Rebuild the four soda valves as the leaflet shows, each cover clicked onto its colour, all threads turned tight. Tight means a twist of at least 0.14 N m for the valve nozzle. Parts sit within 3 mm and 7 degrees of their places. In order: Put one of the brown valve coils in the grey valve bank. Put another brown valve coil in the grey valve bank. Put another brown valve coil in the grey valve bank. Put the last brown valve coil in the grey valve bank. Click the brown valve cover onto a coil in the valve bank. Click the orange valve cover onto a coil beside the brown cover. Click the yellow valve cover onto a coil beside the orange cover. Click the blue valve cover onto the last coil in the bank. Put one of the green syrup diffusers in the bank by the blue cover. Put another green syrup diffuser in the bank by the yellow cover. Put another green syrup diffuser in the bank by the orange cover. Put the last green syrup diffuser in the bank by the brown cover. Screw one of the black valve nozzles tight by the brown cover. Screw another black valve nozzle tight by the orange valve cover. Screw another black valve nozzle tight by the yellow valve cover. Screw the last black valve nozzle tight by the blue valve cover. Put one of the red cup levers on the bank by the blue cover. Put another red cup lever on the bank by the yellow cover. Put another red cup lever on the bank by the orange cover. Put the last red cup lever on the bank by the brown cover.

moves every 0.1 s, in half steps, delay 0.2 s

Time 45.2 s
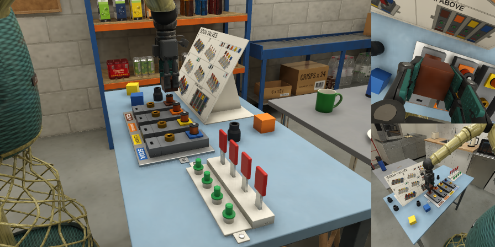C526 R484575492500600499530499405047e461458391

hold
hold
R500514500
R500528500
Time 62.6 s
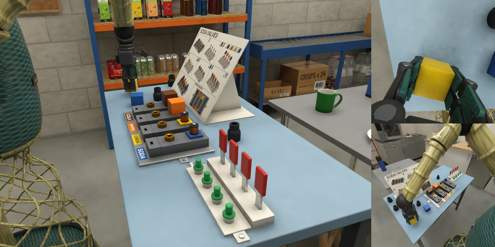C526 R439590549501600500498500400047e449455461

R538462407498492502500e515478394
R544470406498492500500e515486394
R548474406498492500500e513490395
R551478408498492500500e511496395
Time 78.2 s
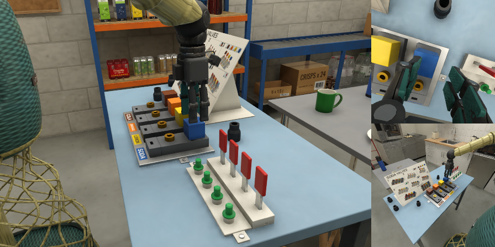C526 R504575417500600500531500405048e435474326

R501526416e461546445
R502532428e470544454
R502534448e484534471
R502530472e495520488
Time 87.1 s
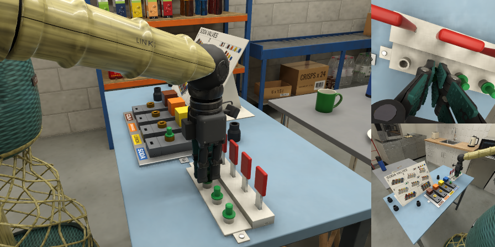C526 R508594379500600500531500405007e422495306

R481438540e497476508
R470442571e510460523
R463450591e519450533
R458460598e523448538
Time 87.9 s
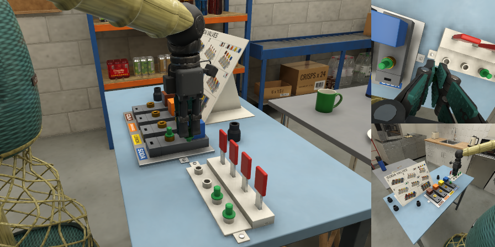C526 R498576402501600499531499405007e425480315

R454490604e539452565
R454498602e542458571
R458512598e544464573
R463526587e546474572
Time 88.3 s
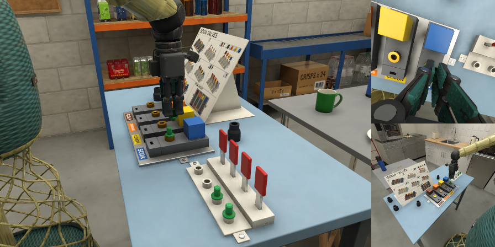C526 R487572427501600499531499405007e435466333

R475534558e538490553
R487534531e527502530
R495522510
R498508502
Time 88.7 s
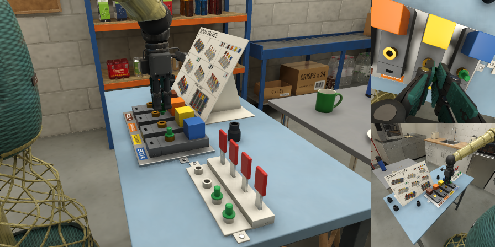C526 R481577442500600499531499405007e442462344

hold
hold
R500510502
R500522502
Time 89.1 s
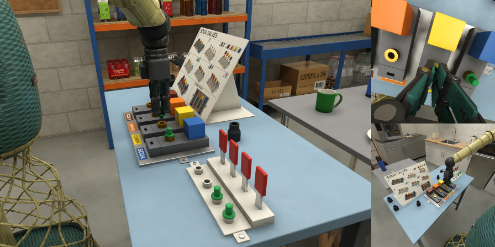C526 R480580443500600500531500405007e444463345

R500524502
R500518502
R498516502
R498520502e510512503
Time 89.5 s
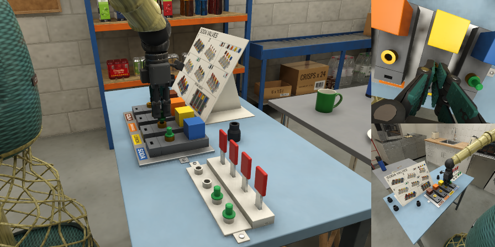C526 R480584444500600500531500405007e446464347

R500516502
hold
hold
R500502502500500500518
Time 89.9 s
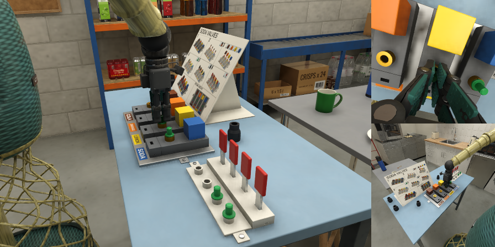C526 R480586444500600500531500405008e447465347

hold
hold
R500500500
hold
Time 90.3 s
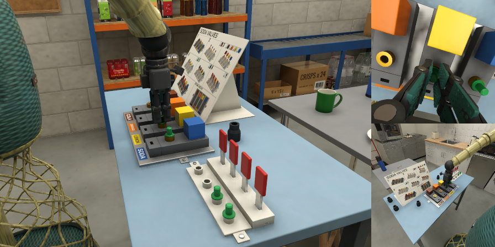C526 R480587444500600500531500405024e447465348

hold
hold
R500474500
R503452492500500500503
R517450458e462502451
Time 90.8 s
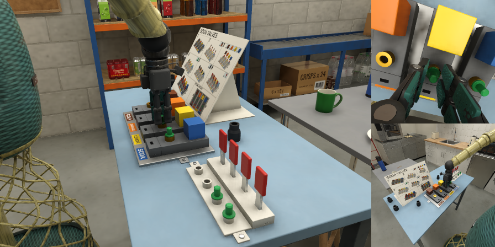C526 R480586443500600500531500405026e446464347

R530462425500500500506e454524424
R540478404e451536418
R542490400498500500503e454540424
R542494402498500500500e454542430
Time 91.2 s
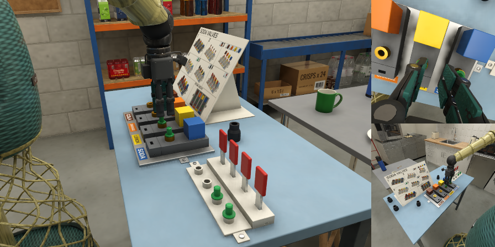C526 R484577432500600501531501405032e436468332

R540496402498500500503e457544435
R540500398e459546439
R542504398498502500504e461546445
R542506400e464546451
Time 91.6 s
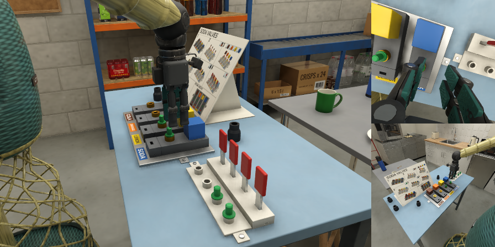C526 R494576411500600501531501405038e427479317

R542508400e466546457
R542510400e469546460
R542516400e473544466
R540520404e478540472
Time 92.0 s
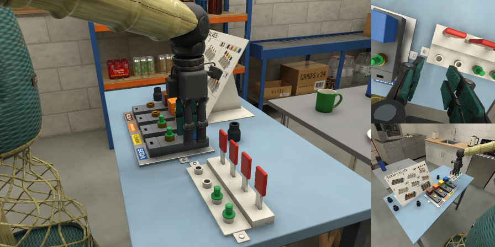C526 R502577391500600501530501405042e421487309

R537526413e484534479
R527528438e491530485
R517526462e497518492
R509516483
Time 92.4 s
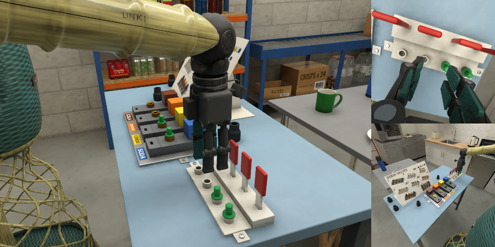C526 R511582371499600501530501405042e416496302

hold
hold
R498498502
R498502500
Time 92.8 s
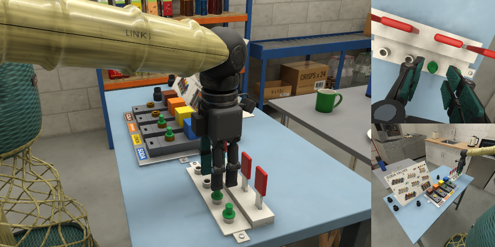C526 R513586365500600500530500405042e416499301

R498518500
R498534502
R498538502
R498532502
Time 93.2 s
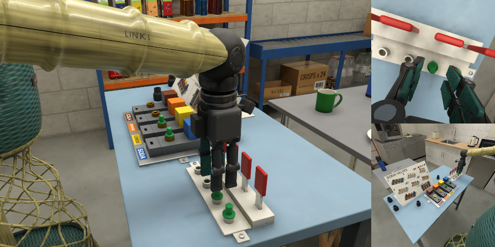C526 R513587365500600500530500405042e416499301

R498520502
hold
hold
R500498500500500500460
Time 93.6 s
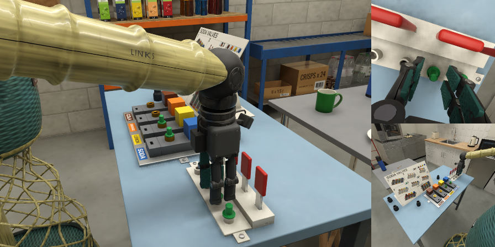C526 R512594365500600500530500405042e418500302

R500498500500500500460
R498498502500500500462
R498498502
hold
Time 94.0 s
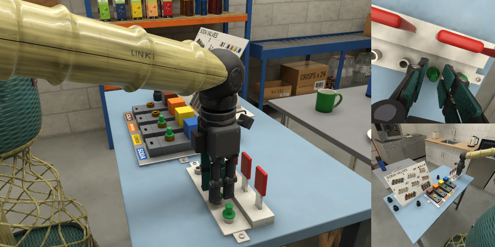C526 R513594365500600500530500405008e418500302

hold
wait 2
R498472502e492502495
R497446508
R485436535
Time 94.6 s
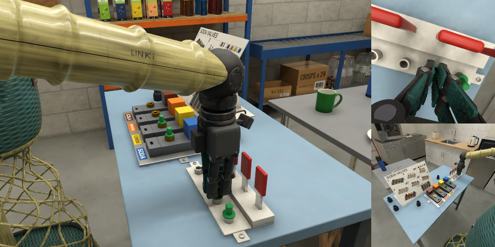C526 R513594365500600500530500405007e418500302

R474438568
R465448591e512458521
R462458601
R458468604
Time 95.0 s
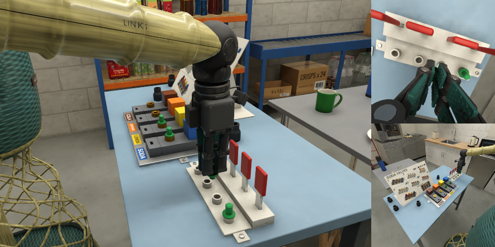C526 R509580375500600500530500405007e418492304

R460474604e527450538
R460482602502500500500e532456542
R460486600e532452548
R460488604e537452555
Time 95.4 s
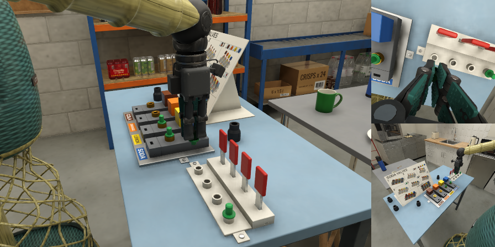C526 R501574395500600499530499405007e422483311

R459488608e539452561
R459492608e542452567
R461496606e542454571
R460500604e542458575
